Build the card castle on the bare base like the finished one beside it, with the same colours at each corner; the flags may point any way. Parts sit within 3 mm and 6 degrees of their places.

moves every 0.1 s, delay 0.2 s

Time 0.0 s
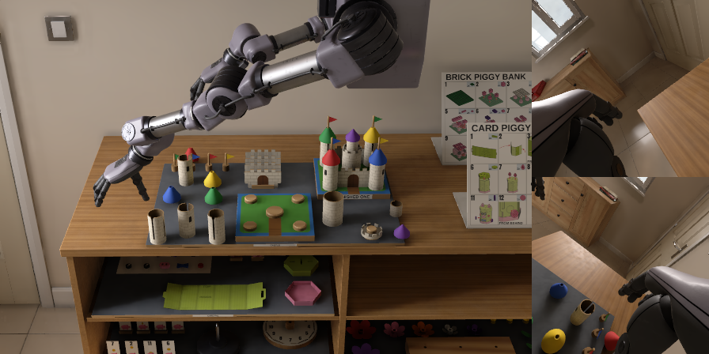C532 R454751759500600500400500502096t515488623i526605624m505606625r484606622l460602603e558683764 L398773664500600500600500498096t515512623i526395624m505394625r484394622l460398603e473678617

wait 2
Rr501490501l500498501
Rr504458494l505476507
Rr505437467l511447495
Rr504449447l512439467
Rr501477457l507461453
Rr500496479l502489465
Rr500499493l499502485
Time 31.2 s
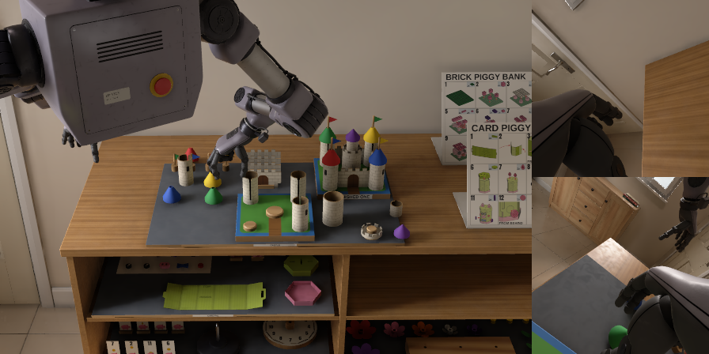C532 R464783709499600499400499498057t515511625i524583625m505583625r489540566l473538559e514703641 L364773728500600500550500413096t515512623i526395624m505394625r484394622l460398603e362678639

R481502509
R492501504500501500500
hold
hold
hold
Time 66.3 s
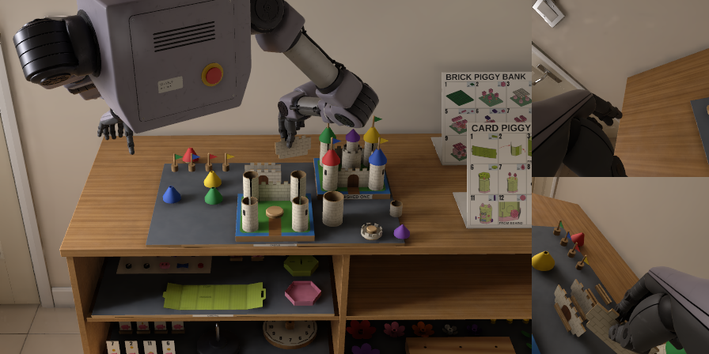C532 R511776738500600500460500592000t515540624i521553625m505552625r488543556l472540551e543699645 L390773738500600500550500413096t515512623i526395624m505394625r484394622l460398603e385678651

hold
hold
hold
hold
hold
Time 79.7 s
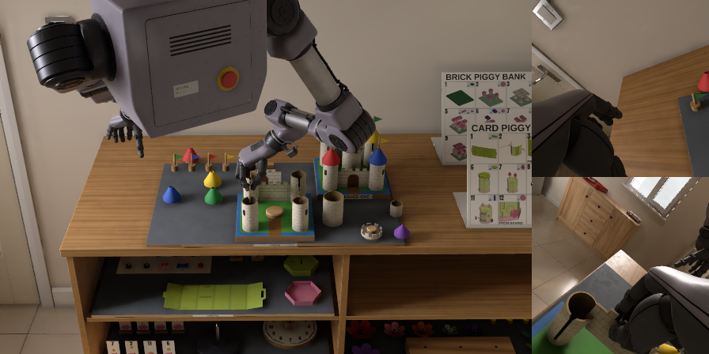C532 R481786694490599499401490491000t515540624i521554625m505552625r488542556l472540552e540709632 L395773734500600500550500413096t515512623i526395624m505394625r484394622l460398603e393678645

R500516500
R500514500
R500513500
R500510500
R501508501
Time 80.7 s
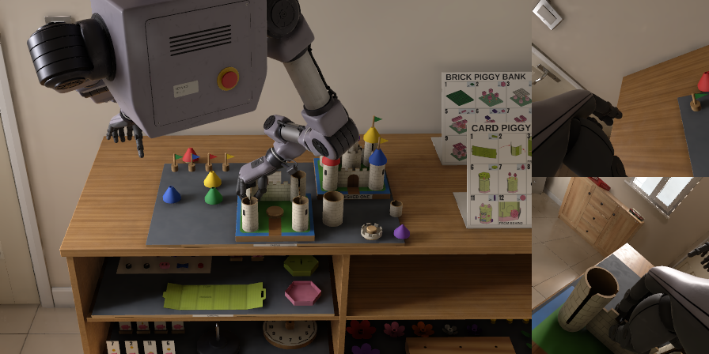C532 R481799694489599499401489490000t515539624i521554625m505552625r488542556l472540552e531714634 L395773734500600500550500413096t515512623i526395624m505394625r484394622l460398603e393678645

R500500500t500501500i500499500m500499500
Rt500499500i500501500m500501500
hold
Rt500499500i500501500m500501500
Ri500501500m500501500
Rt500495500i501506500m500506500
Rt500494500m500507500r500499505l500499504
Rt500495500i500504500
R500497500t500499500m500502500r500499505l500499505
R500486500t499500500i500501500m500501500r500499505l500499504
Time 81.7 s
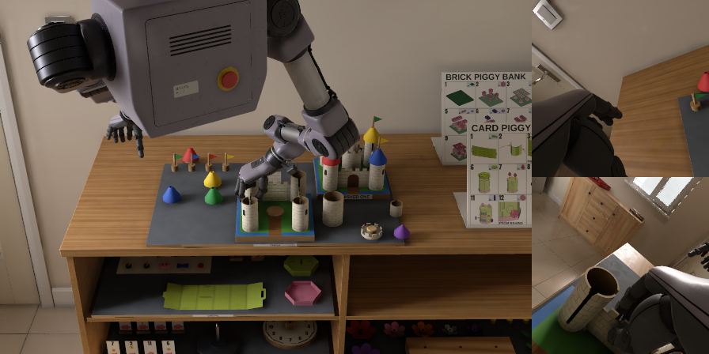C532 R481799694490599499401489490009t515534624i522560625m505558625r488542557l472539552e531714634 L395773734500600500550500413096t515512623i526395624m505394625r484394622l460398603e393678645

R501475502500502500500m500501500r500499504l500499504
R503470510500510499500r500500503
R503471518500520499500
R503478525500527499500t501500500r500500501
R503487528500531498500
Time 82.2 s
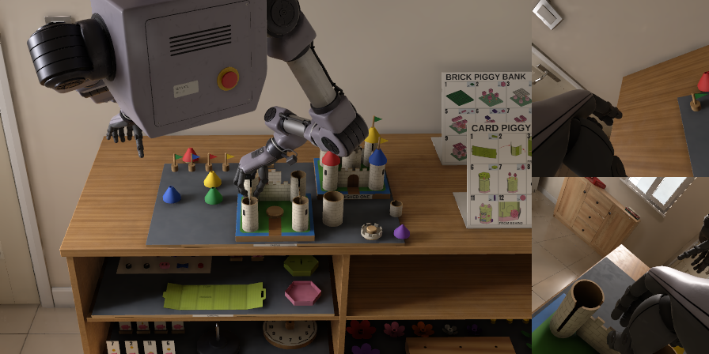C532 R481790696490600500401490496014t514533624i522562625m505561625r489540565l473538559e538710633 L395773734500600500550500413096t515512623i526395624m505394625r484394622l460398603e393678645

R503493529499532498500
R503495530499533499500
R504497531500533499500
R504500531500532498500
R504501531499533498500
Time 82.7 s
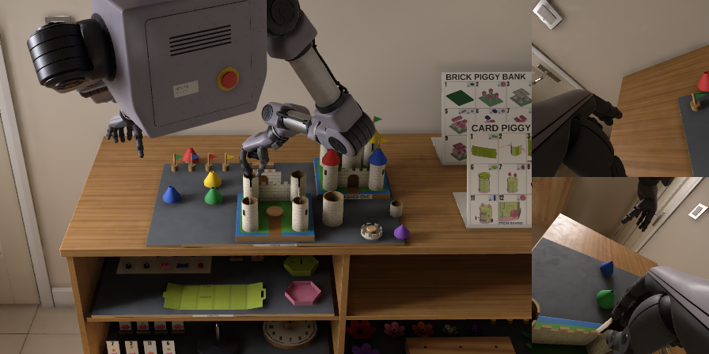C532 R483782711494600502414494550014t515532624i522562625m505561625r489540566l473538560e539710630 L395773734500600500550500413096t515512623i526395624m505394625r484394622l460398603e393678645

R504502531499533498500
R504504530499532498500
R504506530499533498500
R504510529498531498500
R504515526498528499500
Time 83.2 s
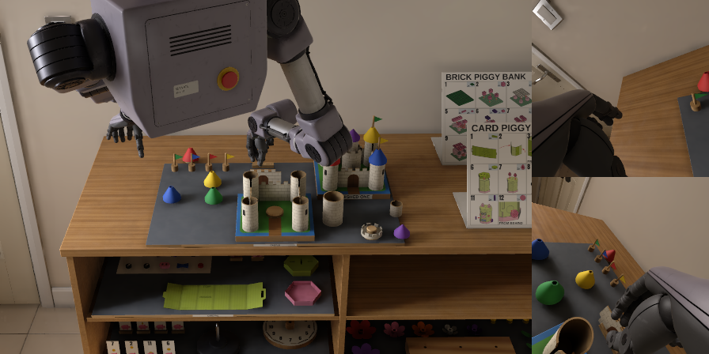C532 R486782728498600502457497590014t515532624i522562625m505561625r489540566l473538560e525717631 L395773734500600500550500413096t515512623i526395624m505394625r484394622l460398603e393678645

R502519520499521499500
R501520512500513499500
R500514504500506499500
hold
hold
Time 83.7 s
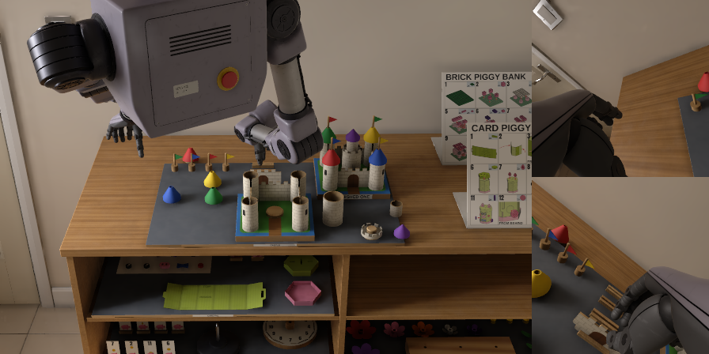C532 R488790740499600500500500600014t515532624i522562625m505561625r489540566l473538560e511720640 L395773734500600500550500413096t515512623i526395624m505394625r484394622l460398603e393678645

hold
R497507503
R493515505
R493521505
R496523503500501500500
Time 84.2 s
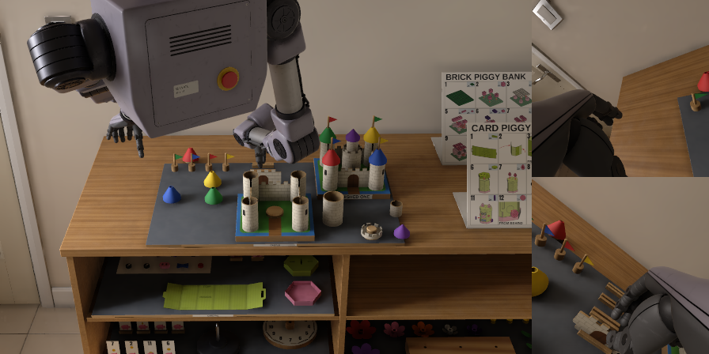C532 R488793740500600500501500600014t515532624i522562625m505561625r489540566l473538560e508720641 L395773734500600500550500413096t515512623i526395624m505394625r484394622l460398603e393678645

R499520502
R499515501
R500508500
hold
hold
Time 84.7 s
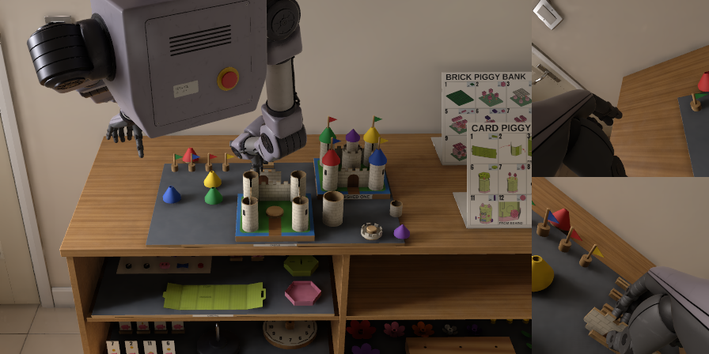C532 R486803742500600500502500600014t515532624i522562625m505561625r489540566l473538560e502720646 L395773734500600500550500413096t515512623i526395624m505394625r484394622l460398603e393678645

Rt500501500i500498500m500498500
Rt500504500i500495500m500495500
Rm500495500
Rt500504500i499495500m500494500
Rt500504500i499495500m500494500
Ri499495500m500494500
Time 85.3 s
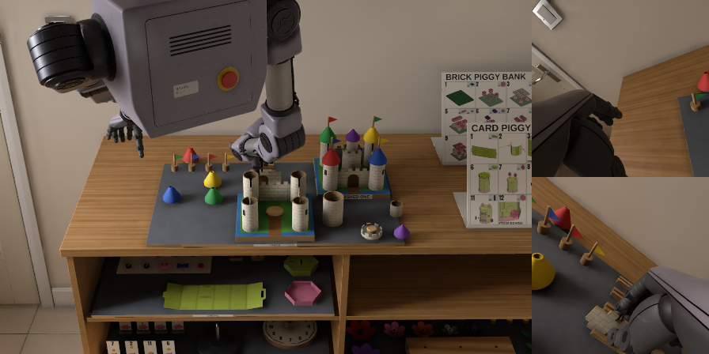C532 R486804742500600500502500600006t515536624i521557625m505557626r489540566l473538560e501720647 L395773734500600500550500413096t515512623i526395624m505394625r484394622l460398603e393678645

Ri500495499m500499499
Rt500504499i500498499m500497498
Rt501510496i500496498m500496497r500500497l500500497
Rt501514494i500495497m500493496
R500498500t501513495r500500497
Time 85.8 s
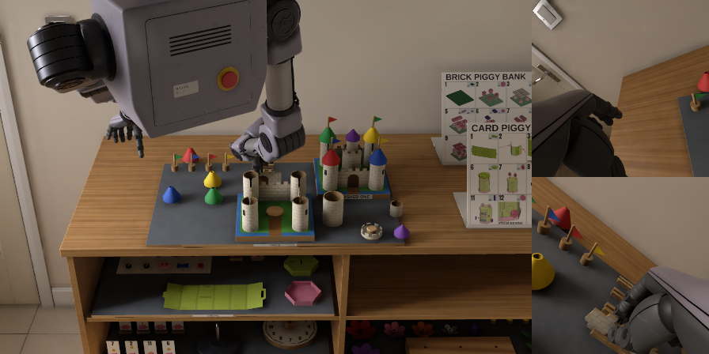C532 R486804742500600500502500600000t515537624i521553625m505553625r489540566l473538559e501720647 L395773734500600500550500413096t515512623i526395624m505394625r484394622l460398603e393678645

R500488500i499494498m500493497r500500497l500500498
R501475499l500500498
R501461498r500500497l500500498
R501452494t502512496i499493497r500500497l500500498
R502452481500498500500
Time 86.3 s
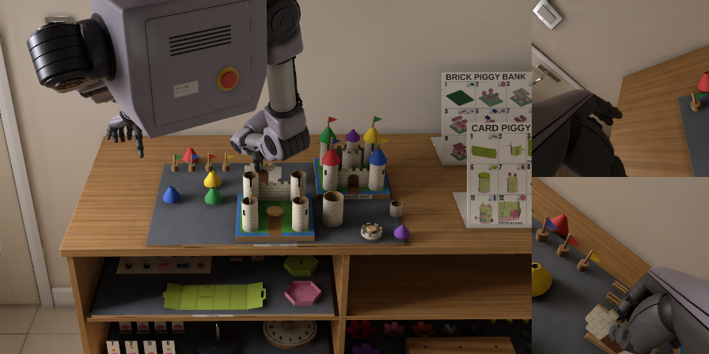C532 R486796742500600500502500600000t515539623i521553625m505552625r489540561l473538555e504720644 L395773734500600500550500413096t515512623i526395624m505394625r484394622l460398603e393678645

R505456465r500501497l500501498
R507468452501497500500
R507479447501497500500
R508486442501497500500r500501499l500501498
R508490441501496500500
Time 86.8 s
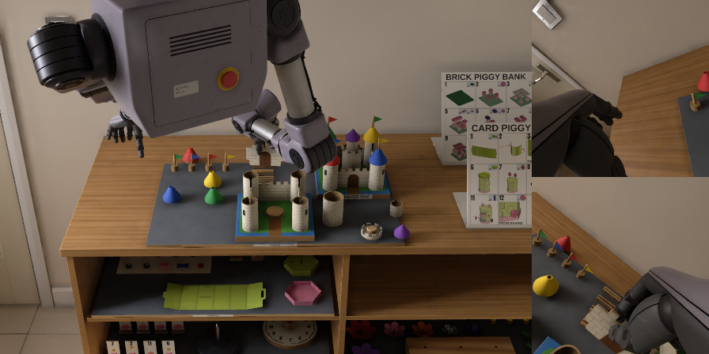C532 R488774726500600502499498600000t516539624i521553625m505552625r488541557l473539553e518719628 L395773734500600500550500413096t515512623i526395624m505394625r484394622l460398603e393678645

R508492441501496500500
R509493440501497500500
R508500443501497501500
R507508449501497501500
R505516464
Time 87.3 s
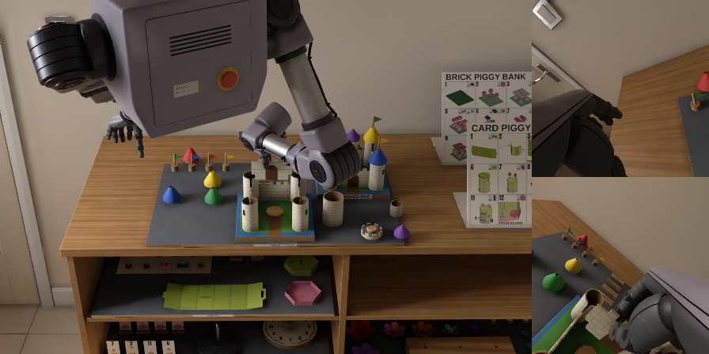C532 R492768694500600505493495600000t516539624i521553625m505552625r488542556l472539551e528711598 L395773734500600500550500413096t515512623i526395624m505394625r484394622l460398603e393678645

R503520481500499500500
R501514493
hold
hold
hold
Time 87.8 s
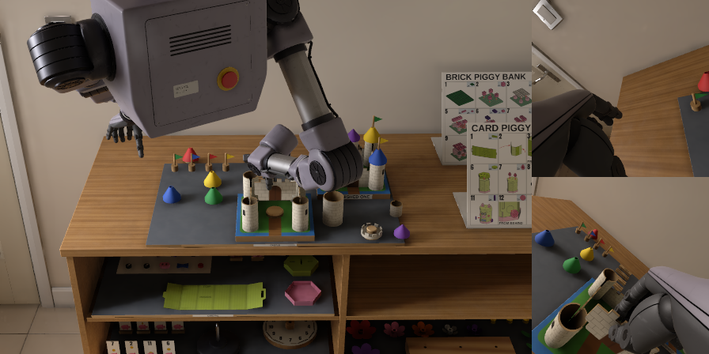C532 R494775681500600506490494599000t516539624i521553625m505552625r488542556l472539551e527704583 L395773734500600500550500413096t515512623i526395624m505394625r484394622l460398603e393678645

hold
hold
R500500501
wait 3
R500502501502501500500
R499505501503501499500
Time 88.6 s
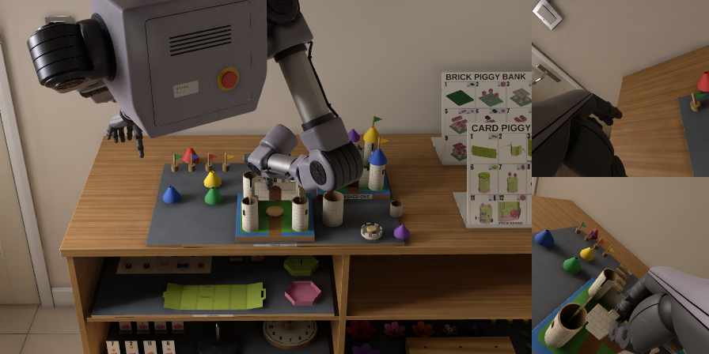C532 R494775681500600505490495599000t516539624i521553625m505552625r488542556l472539551e527704583 L395773734500600500550500413096t515512623i526395624m505394625r484394622l460398603e393678645

R499509500502501499500
R499511500
R500514500501500500500
R500516500
R500518500
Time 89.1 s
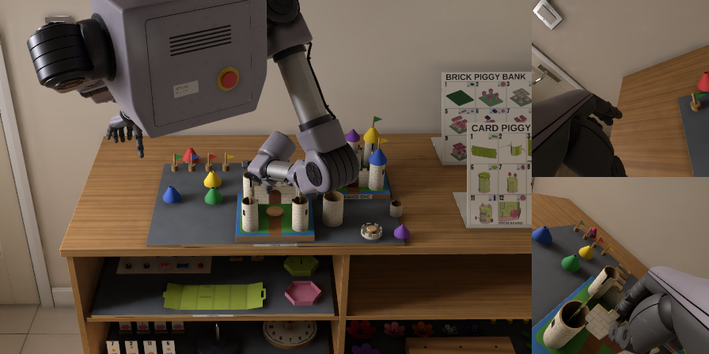C532 R493780681501600508491492599000t516539624i521553625m505552625r488542556l472539551e525705583 L395773734500600500550500413096t515512623i526395624m505394625r484394622l460398603e393678645

R500519500
R500519500
R500519500
R501518500
R501516500
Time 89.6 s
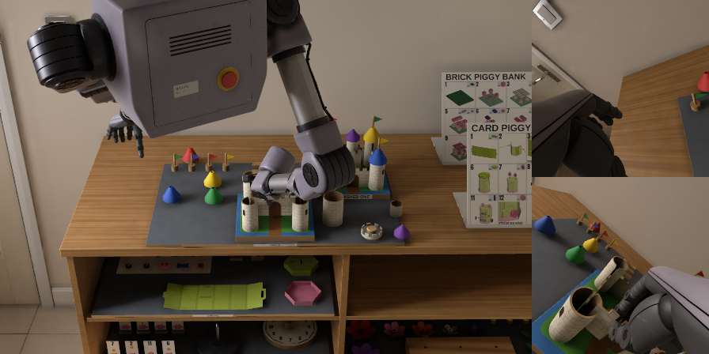C532 R493790681501600509491491599000t516539624i521553625m505552625r488542556l472539551e523707586 L395773734500600500550500413096t515512623i526395624m505394625r484394622l460398603e393678645

R500514500
R500513499
R500510500
R500508500
hold
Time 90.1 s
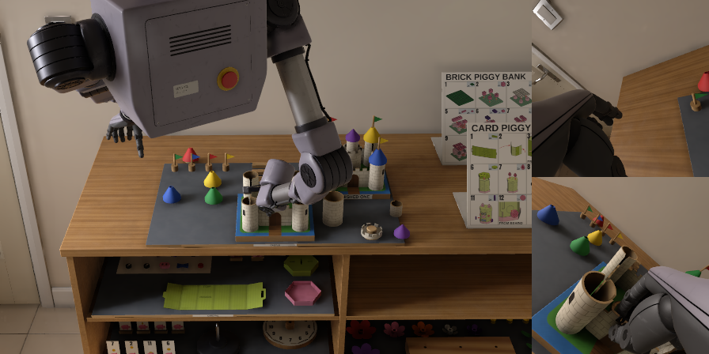C532 R493798681501600509491491599000t516539624i521553625m505552625r488542556l472539551e522710589 L395773734500600500550500413096t515512623i526395624m505394625r484394622l460398603e393678645

hold
hold
hold
Rt500506498i500496499m500497499r500501500
R501500500t500501500i500499500m500499500r500499500
Rt500499500i500501500m500501500r500499500
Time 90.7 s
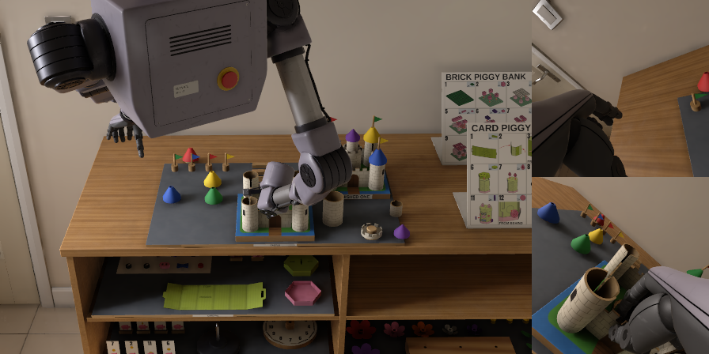C532 R493799681501600509491491599000t516539624i521553625m505552625r488542556l472539551e522710590 L395773734500600500550500413096t515512623i526395624m505394625r484394622l460398603e393678645

Rr500499500
Rt500499500i500501500m500501500r500501500
Ri500501500m500501500
Rt500495500i501505500m500505500r500500501
Rt500494500i501506500m500507500r500499505l500499504
Rt500495500r500499505l500499505
R499497500t500499500i500502500m500503500r500499506l500500506
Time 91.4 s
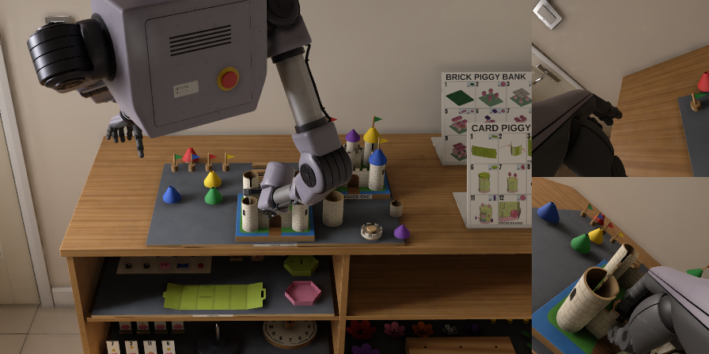C532 R494799681501600509491491599004t515536624i521556625m505554625r488542556l472539551e522710590 L395773734500600500550500413096t515512623i526395624m505394625r484394622l460398603e393678645

R500487500t500497500i500503500m500504500r500499505l500499505
R502475500500501500500t500494500i501506500m500507500r500499504
R514465504499504500500t500490500i501510500m500510500r500500503l500499502
R528463507498506500500t500489500i501511500m500511500
R543473511498508500500t500489500i501511500m500511500
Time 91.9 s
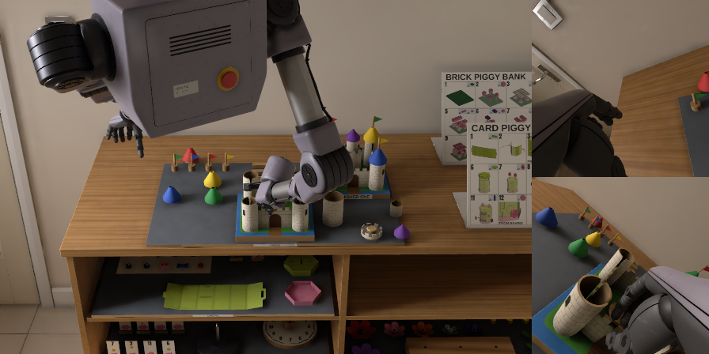C532 R494793681501600509492491599018t515530624i522563625m505563625r489540565l473538558e523708588 L395773734500600500550500413096t515512623i526395624m505394625r484394622l460398603e393678645

R552486513497511500500t500489500i501511500m500511500
R556496515497512500500t500488500i501511500m500511500
R556501515497512501500t500488500i501511500m500511500
R556505514497512501500t500491500i501509500m500509500
R551507513498511500500
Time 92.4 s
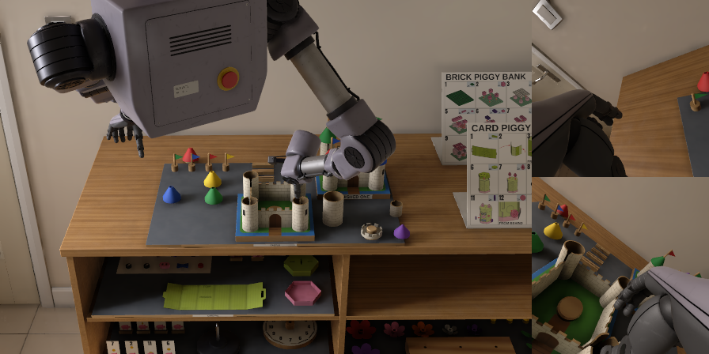C532 R520782687501600504511496599056t515511624i524582625m505582625r489540566l473538559e553694600 L395773734500600500550500413096t515512623i526395624m505394625r484394622l460398603e393678645

R538510510499509500500
R526512506499506500500
R512508503
hold
R500500500
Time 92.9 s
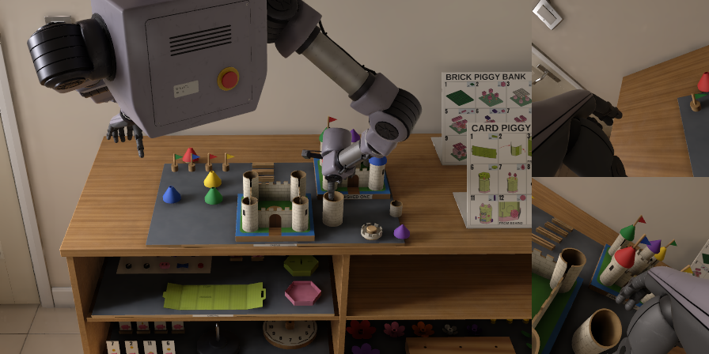C532 R540786692499600500526500597070t515504624i524589625m505589625r489540566l473538559e561689609 L395773734500600500550500413096t515512623i526395624m505394625r484394622l460398603e393678645

hold
R500501501
R497507503
R494513506
R495518506
R497521504
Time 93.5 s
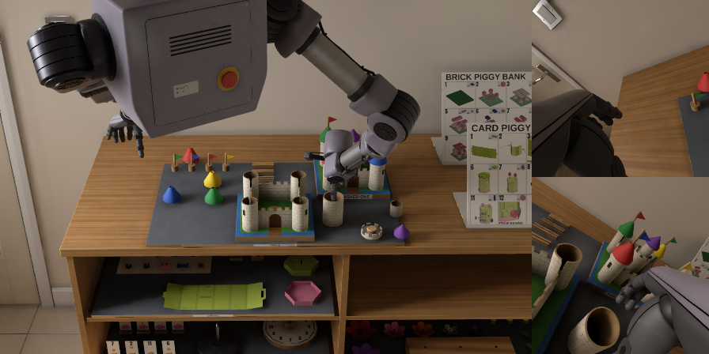C532 R541788693500600500526500597070t515504624i524589625m505589625r489540566l473538559e559691609 L395773734500600500550500413096t515512623i526395624m505394625r484394622l460398603e393678645

R498520502
R499514500
R500507500
hold
R500500500
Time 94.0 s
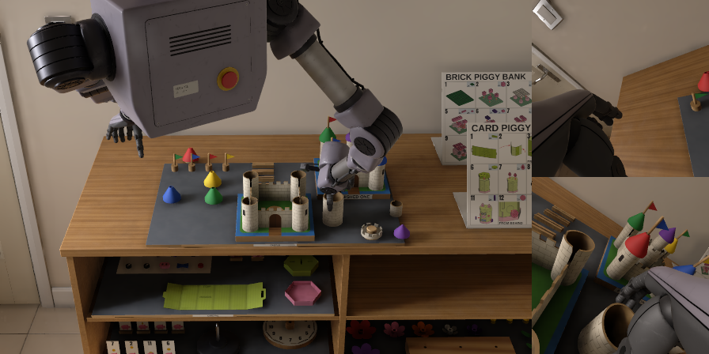C532 R539797695500600500526500597070t515504624i524589625m505589625r489540566l473538559e551699610 L395773734500600500550500413096t515512623i526395624m505394625r484394622l460398603e393678645

hold
Rt500504500i500498500m500498500
Rt500507500i499495500m500495500
Rt500507500i499491500m500492500
Rt500506500i500495500m500495500
Rt500505500i500495500m500495500
Rt500502500i500499500m500499500
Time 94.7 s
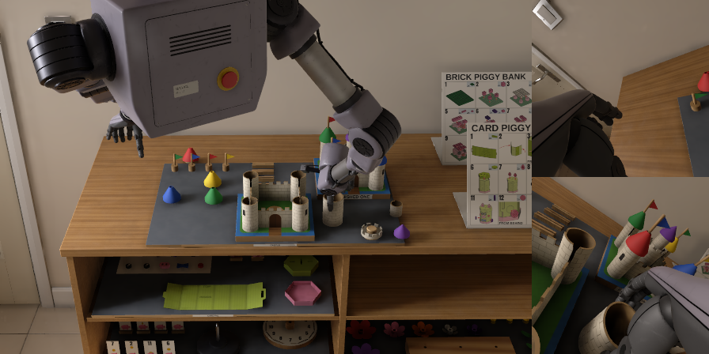C532 R539798695500600500526500597057t515510624i524583625m505583625r489540566l473538559e551700610 L395773734500600500550500413096t515512623i526395624m505394625r484394622l460398603e393678645

Rt500507500i500496500m500496499r500500498l500500499
Rt500513499i500494500m500494499r500500497l500500497
R500499500t501514499i499493500m500493499
R500489500t501515498i499492499m500492498r500500497
R500476500i499492499r500500497l500500498
R497463501500501499500t501512499m500493499l500500498
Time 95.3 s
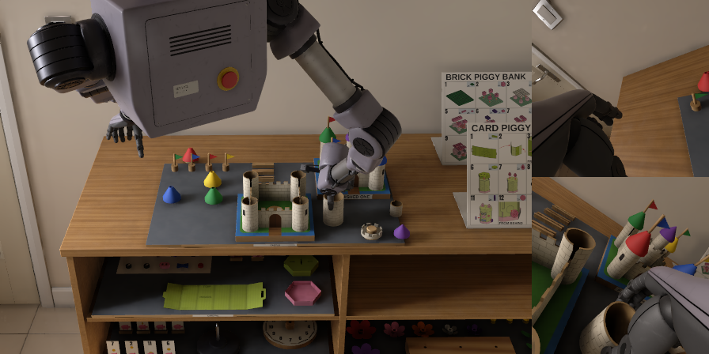C532 R539797695500600500526500596051t515514624i523580626m505581625r489540563l473538556e551700610 L395773734500600500550500413096t515512623i526395624m505394625r484394622l460398603e393678645

R489455501500503500500t501511499i500494499m500494499r500500497l500500498
R474458502500505500500t501510499i500495499m500495499l500501498
R461466503500507500500t501509499r500501497l500501498
R450478503499509500500t501507499i500496500m500496500l500501498
R447488504499510500500m500497500l500501499
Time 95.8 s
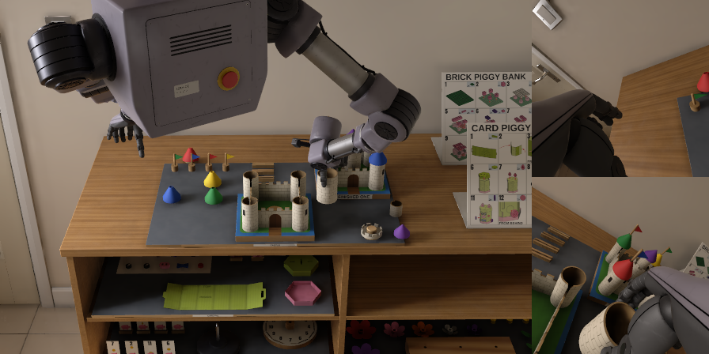C532 R532777696500600501531499595050t515514624i523579625m505580625r489540559l473538554e560689610 L395773734500600500550500413096t515512623i526395624m505394625r484394622l460398603e393678645

R445499504500510500500i500497500r500501499
R447508504500510500500t501508499m500496499
R456522503500508500500
R470532503500505500500
R484533501500503501500t500509499i500495499l500501499
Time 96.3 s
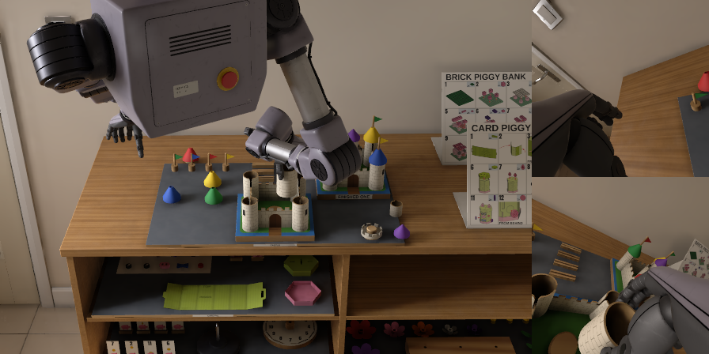C532 R504775698500600500548500587051t515514624i523580625m505580625r488542557l472539552e529712602 L395773734500600500550500413096t515512623i526395624m505394625r484394622l460398603e393678645

R494527500
R500515500t500510499m500495499r500501499
hold
hold
hold
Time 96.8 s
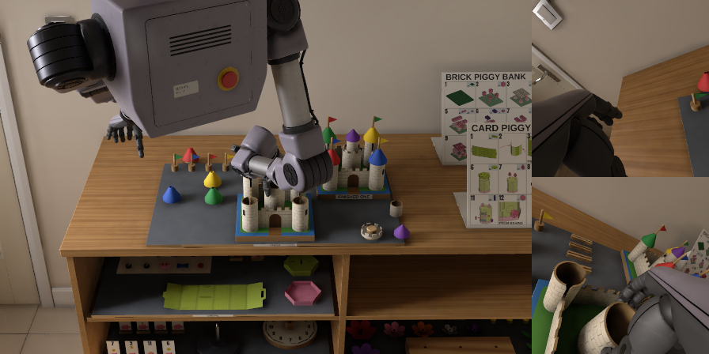C532 R498788699499600500552500586051t515514624i523579625m505580625r488543556l472540551e514718604 L395773734500600500550500413096t515512623i526395624m505394625r484394622l460398603e393678645

R500502500500500498500
R500504500499500497500
R499507500
R500509500
R500509499
R500507500
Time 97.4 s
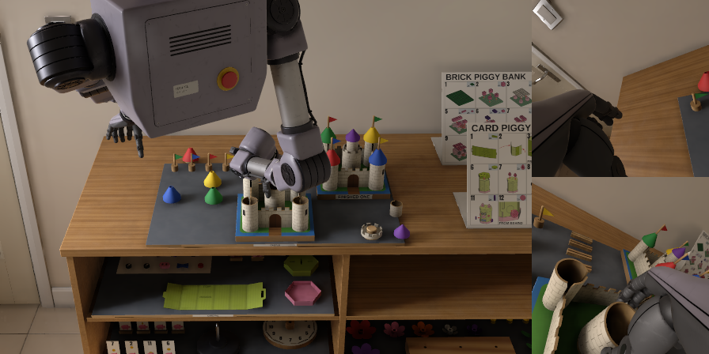C532 R498790699502600499552500586051t515514624i523579625m505580625r488543556l472540551e513718605 L395773734500600500550500413096t515512623i526395624m505394625r484394622l460398603e393678645

R500504500
hold
Rt502509499i500496500
hold
hold
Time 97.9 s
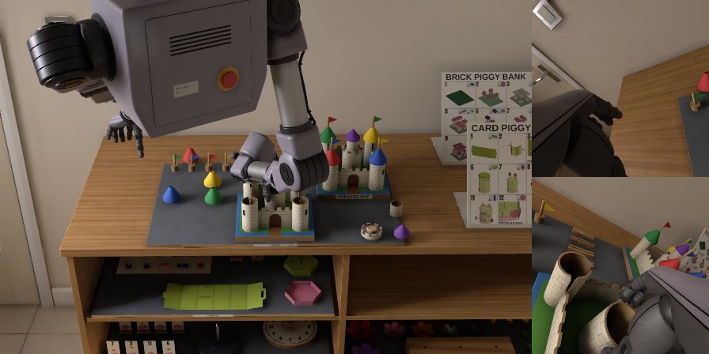C532 R498793699502600499552500586051t515514624i523579625m505580625r488543556l472540551e512718605 L395773734500600500550500413096t515512623i526395624m505394625r484394622l460398603e393678645

hold
hold
R500501499
Rt500510500i500495500
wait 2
Rt500505500i500498500m500498500
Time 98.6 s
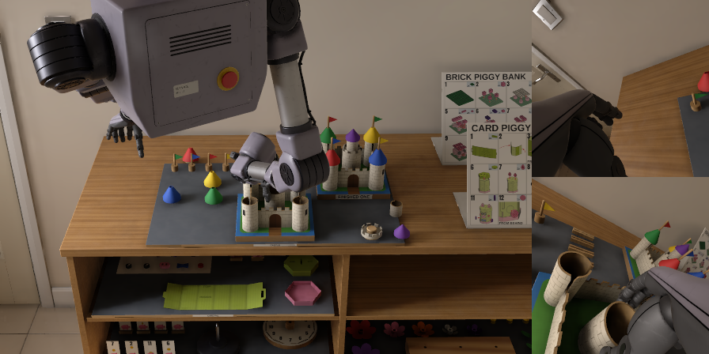C532 R498793698502600499552500586051t516514624i523580625m505580625r488543556l472540551e512718605 L395773734500600500550500413096t515512623i526395624m505394625r484394622l460398603e393678645

R500500500t500500499i500500499m500499500
Rt500499500i500501500m500501500
Ri500501500
R500500500t501500500i500501500m500501500
Rt501499500i500501500m500501500
Rt501495500i500505500m500505500
Rt500493500i501506500m500506500r500498504l500498504
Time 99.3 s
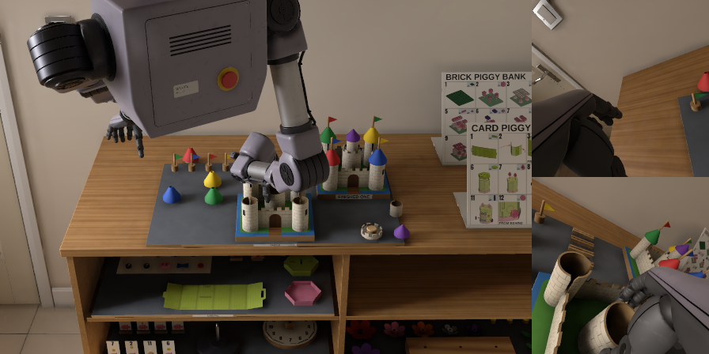C532 R498793698502600499552500586055t516512624i524581625m505582625r488543556l472540551e512718605 L395773734500600500550500413096t515512623i526395624m505394625r484394622l460398603e393678645

Rt499495500r500497506l500499504
Rr500498507l500499505
R500498500i500501500r500499506l500499504
R500487500t499498500i500502500m500502500r500500504l500499504
R503475499i500502500
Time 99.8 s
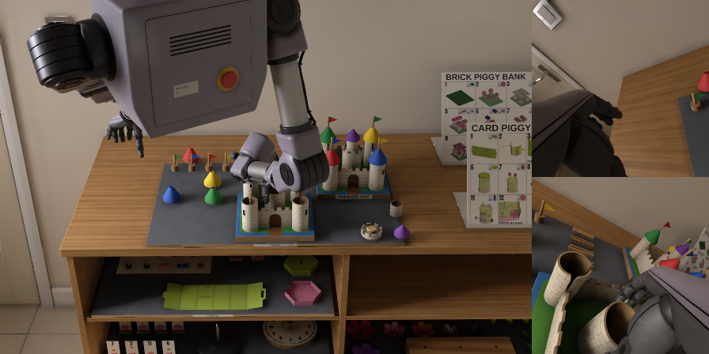C532 R498793698502600499552500586067t515506624i524587625m505588625r489540563l473538557e512718605 L395773734500600500550500413096t515512623i526395624m505394625r484394622l460398603e393678645

R517469494500503500500m500502500r500500501
R532470489500506500500
R546483484500508500500
R552499482500509500500
R556508480500510500500
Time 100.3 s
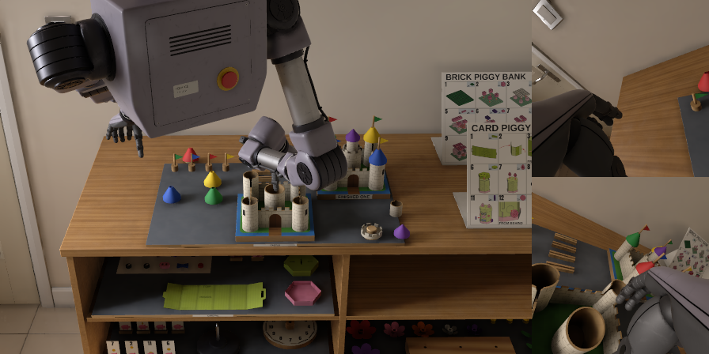C532 R507780695502600499557500582070t515504624i524589625m505590625r489540566l473538559e521715601 L395773734500600500550500413096t515512623i526395624m505394625r484394622l460398603e393678645

R555512481501510501500
R555513480501510500500
R555513480500510500500
R556515480500510500500
R554517481500510500500
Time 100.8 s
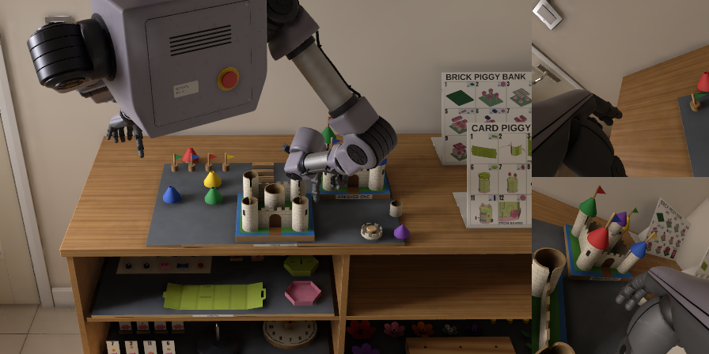C532 R537785684501600500571500571070t515504624i524589625m505590625r489540566l473538559e547700600 L395773734500600500550500413096t515512623i526395624m505394625r484394622l460398603e393678645

R548521483500509500500
R541525485500508500500
R528527490500505500500
R515526494500503500500
R505515498
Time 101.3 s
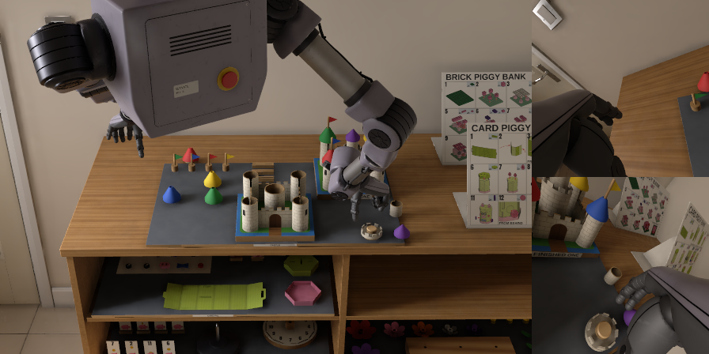C532 R564798674500600500582501558070t515504624i524589625m505590625r489540566l473538559e556692603 L395773734500600500550500413096t515512623i526395624m505394625r484394622l460398603e393678645

R501504499
hold
R500500500
R500501501500501500500
R500504504500505500500
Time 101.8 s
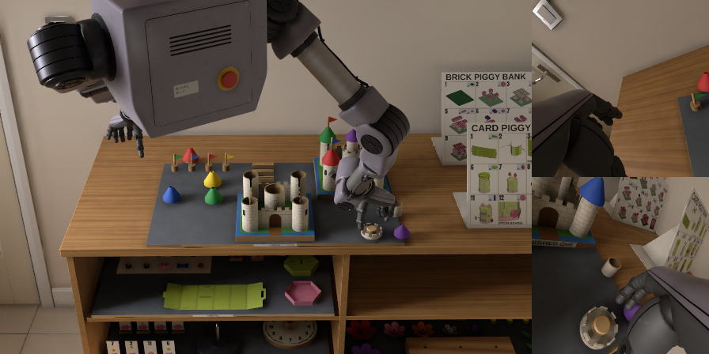C532 R565802673500600500582500557070t515504624i524589625m505590625r489540566l473538559e554695603 L395773734500600500550500413096t515512623i526395624m505394625r484394622l460398603e393678645

R500509506500510499500
R500514507500512499500
R500518506500513500500
R500519504500508500500
R500516501
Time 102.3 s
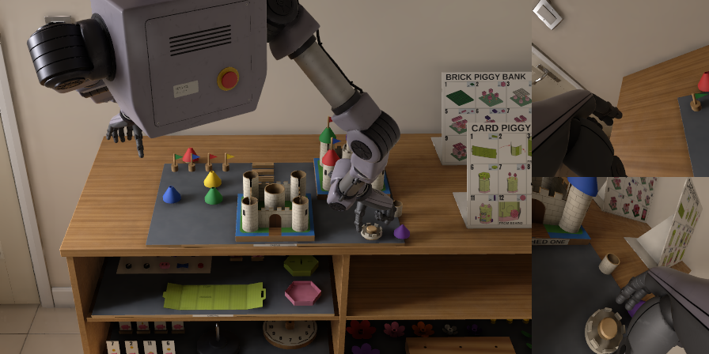C532 R565807676500600500590500544070t515504624i524589625m505590625r489540566l473538559e549700606 L395773734500600500550500413096t515512623i526395624m505394625r484394622l460398603e393678645

R500510499
hold
hold
hold
hold
hold
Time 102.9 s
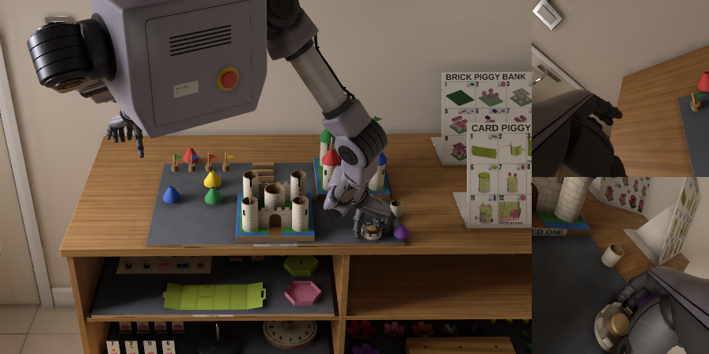C532 R565812676500600500592500540070t515504624i524589625m505590625r489540566l473538559e543705610 L395773734500600500550500413096t515512623i526395624m505394625r484394622l460398603e393678645

hold
R501499501
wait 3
Rt500501500i500497500m500498500
Rt500505500i499494500m500495500
Rt500508500m500492500
Rt500505500i499494500m500495500
Rt500504500i500495500m500495500
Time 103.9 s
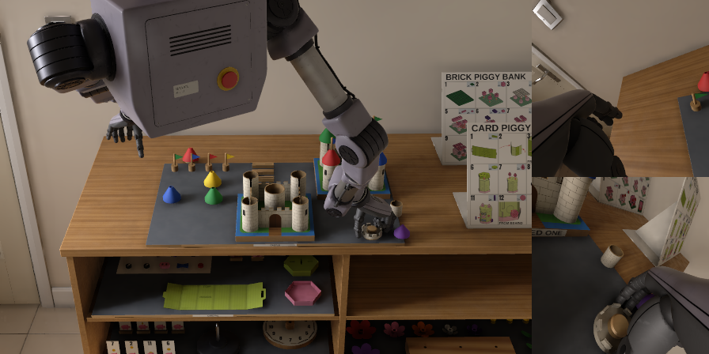C532 R566812676500600500592500540064t515506624i524585625m505587625r489540566l473538559e544705610 L395773734500600500550500413096t515512623i526395624m505394625r484394622l460398603e393678645

Rt500504500m500496500
Rt500499500i500499500
Rt501504500i500498500
Rt501510499i500495500m500497499r500500497l500500498
Rt501516499i499493500m500495499
R500498500t501514499r500500497l500500497
